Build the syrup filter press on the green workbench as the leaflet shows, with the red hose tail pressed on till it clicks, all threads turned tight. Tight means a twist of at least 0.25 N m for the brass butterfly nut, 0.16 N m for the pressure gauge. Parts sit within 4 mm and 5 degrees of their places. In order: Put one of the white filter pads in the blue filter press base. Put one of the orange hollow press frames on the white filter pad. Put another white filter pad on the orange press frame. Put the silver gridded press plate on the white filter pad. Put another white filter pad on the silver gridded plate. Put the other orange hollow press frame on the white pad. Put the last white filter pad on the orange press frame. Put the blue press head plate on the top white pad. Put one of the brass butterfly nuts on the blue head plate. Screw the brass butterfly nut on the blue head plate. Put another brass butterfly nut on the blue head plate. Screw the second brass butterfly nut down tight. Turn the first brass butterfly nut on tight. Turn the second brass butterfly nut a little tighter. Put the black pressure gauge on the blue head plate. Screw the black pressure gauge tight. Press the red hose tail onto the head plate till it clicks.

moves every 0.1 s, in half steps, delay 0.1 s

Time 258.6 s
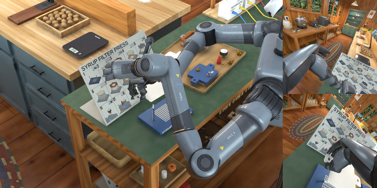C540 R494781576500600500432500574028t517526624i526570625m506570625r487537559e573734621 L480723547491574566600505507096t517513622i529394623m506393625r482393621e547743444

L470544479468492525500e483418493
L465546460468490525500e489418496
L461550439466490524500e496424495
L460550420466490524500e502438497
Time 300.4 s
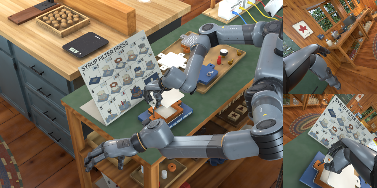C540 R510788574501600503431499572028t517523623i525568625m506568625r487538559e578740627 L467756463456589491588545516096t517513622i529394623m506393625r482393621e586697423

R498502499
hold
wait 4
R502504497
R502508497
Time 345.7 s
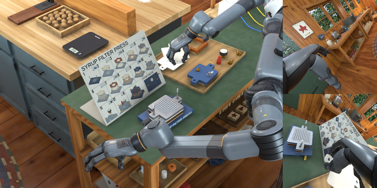C540 R538774629500600500400500492028t518524623i526569624m506568624r487538559e647706663 L467755463456589491588545516096t517513622i529394623m506393625r482393621e586697423

R455486432500536500500
R451488432499536502500e418526503
R448492432502534501500e409524495
R447496431502534501500
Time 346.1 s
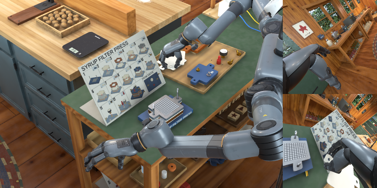C540 R529771617500600501401500516028t518524623i526569624m506568624r487538559e627713663 L467755463456589491588545516096t517513622i529394623m506393625r482393621e587698423

R445502430500536500500
R444508432500536500500
R442514431500534500500
R441520429500534500500
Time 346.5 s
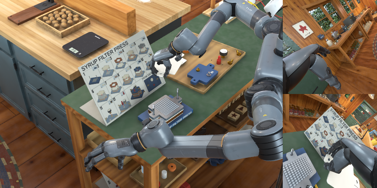C540 R515773600500600500411500545028t518524623i526569624m506568624r487538559e602720655 L467756463456589491588545516096t517513622i529394623m506393625r482393621e587697423

R439528425502536501500e413526438
R440532423502534501500e418524429
R444534428502532501500e437526433
R452534434500528500500e447524434
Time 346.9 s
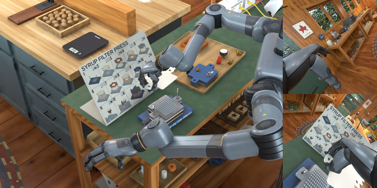C540 R503779587500600501424500565028t518524623i526569624m506568624r487538559e581725637 L467756463456589491588545516096t517513622i529394623m506393625r482393621e586697423

R464524450499520502500
R478518470501514503500
R490508485
L501502498
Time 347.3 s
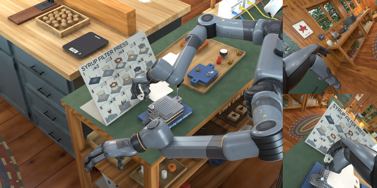C540 R497783579500600501432499573028t518524623i526569624m506568624r487538559e574728626 L467756463456589491588545516096t517513622i529394623m506393625r482393621e587697423

hold
R502502497
hold
R501502494 L501504494
R507502492
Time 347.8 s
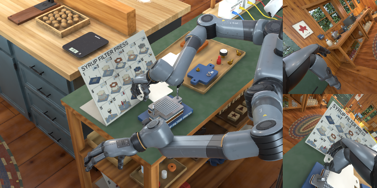C540 R497783579500600501432499573028t518524623i526569624m506568624r487538559e575728626 L467756463456589491588545516096t517513622i529394623m506393625r482393621e587697423

R520506488501498498500
R534508484502498497500
R543510480504498497500
R544512479504496497500
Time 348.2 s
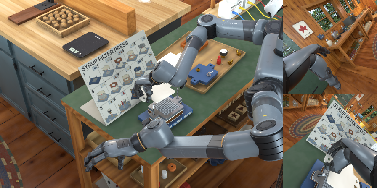C540 R502784577501600501431500572028t518524623i526569624m506568624r487538559e575729627 L467756463456589491588545516096t517513622i529394623m506393625r482393621e587697423

R541516479503496495500
R529518484502498497500e516504525
R514518492e513502521
R505512496e512498520
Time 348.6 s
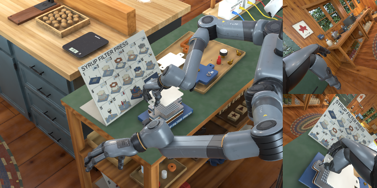C540 R510787574502600503429499571028t518524623i526569624m506568624r487538559e576731628 L467755463456589491588545516096t517513622i529394623m506393625r482393621e587697423

R502508497e512500520
hold
L500502496
hold
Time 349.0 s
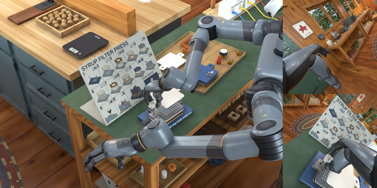C540 R510788574503600503429500571028t518524623i526569624m506568624r487538559e576731628 L467755463456589491588545516096t517513622i529394623m506393625r482393621e587697423

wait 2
R499504497
hold
R500502496
hold
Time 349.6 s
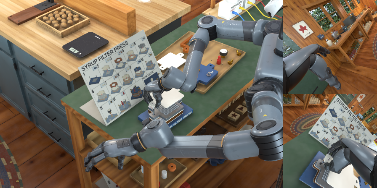C540 R510789574503600503429500571028t518524623i526569624m506568624r487538559e576731628 L467756463456589491588545516096t517513622i529394623m506393625r482393621e587697423

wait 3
R501504498
R501506498
R500508496
R500510496
R502512497
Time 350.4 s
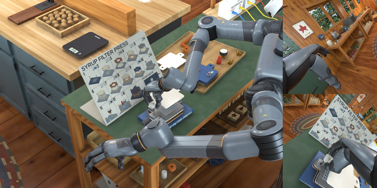C540 R510790574503600503429500571028t518524623i526569624m506568624r487538559e576732627 L467756463456589491588545516096t517513622i529394623m506393625r482393621e587697423

R502510497
R500508496
R500506496
hold
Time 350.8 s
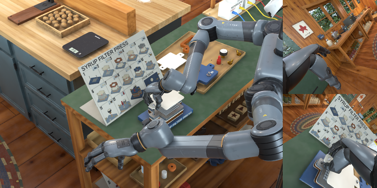C540 R510792574503600503429500571028t518524623i526569624m506568624r487538559e576732627 L467756463456589491588545516096t517513622i529394623m506393625r482393621e587697423

hold
hold
R501518498
R501534498502498501500
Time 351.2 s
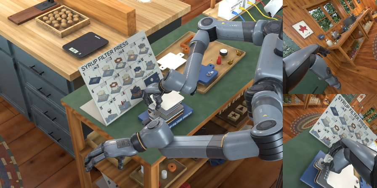C540 R510793574503600503429500571028t518524623i526569624m506568624r487538559e576733627 L467755463456589491588545516096t517513622i529394623m506393625r482393621e587697423

R501546498
R501550498
R500540496
R502526497
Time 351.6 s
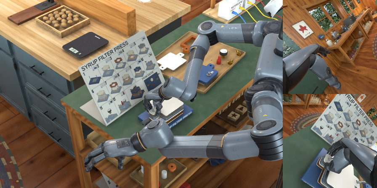C540 R510803575502600504429499570028t518524623i526569624m506568624r487538559e577738626 L467756463456589491588545516096t517513622i529394623m506393625r482393621e587697423

R502512497
hold
hold
Rt501513497i499493498m500494498
Rt500499500i500499500m500499500
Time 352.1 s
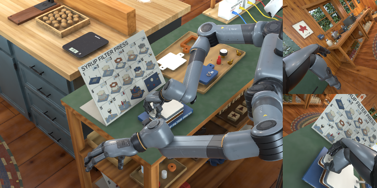C540 R510804575502600504429499570028t518524623i526569624m506568624r487538559e577739626 L467755463456589491588545516096t517513622i529394623m506393625r482393621e587697423

Ri500501500m500501500
Rt500499500i500502500m500502500
Rt500499500i500503500m500503500
Rt500498500i500503500m500503500
Rt500492500i501508500m500508500r500501503
